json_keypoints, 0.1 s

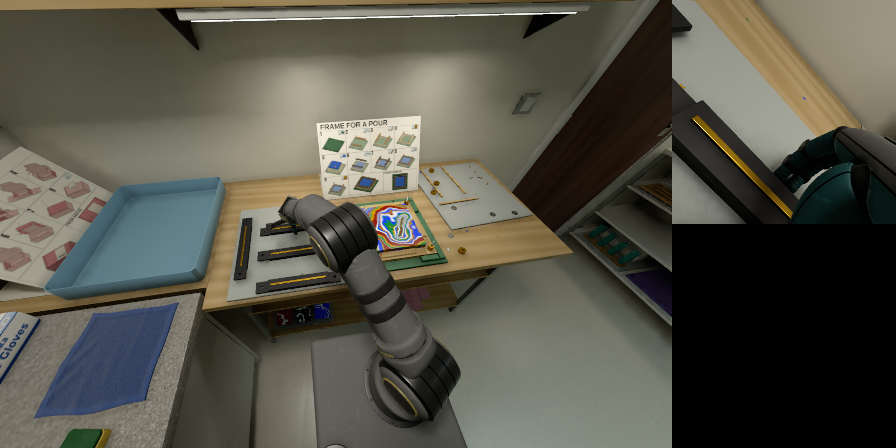R 577 215 22, 0 0 -100, 100 2 0, 44, tips 13 11 105, 18 67 105, 3 67 105. Base. Head -9 49. Camera 17 148 653, 65 -10 -75, -15 -99 0
{"arm": {"points": [576.7, 215.7, 141.8, 545.4, 214.8, 21.7, 608.9, 215.9, 22.0], "thumb": [13.0, 11.1, 104.9], "index": [17.8, 67.1, 105.2], "middle": [3.4, 67.2, 105.3]}, "base": [0.0, 0.0, 0.000], "head": [-0.150, 0.850]}

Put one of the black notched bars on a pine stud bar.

{"arm": {"points": [576.7, 215.7, 142.0, 551.5, 215.0, 21.9, 602.8, 215.9, 22.1], "thumb": [13.0, 17.0, 104.9], "index": [17.8, 60.2, 105.2], "middle": [3.4, 61.3, 105.3]}, "base": [0.0, 0.1, 0.000], "head": [-0.149, 0.848]}
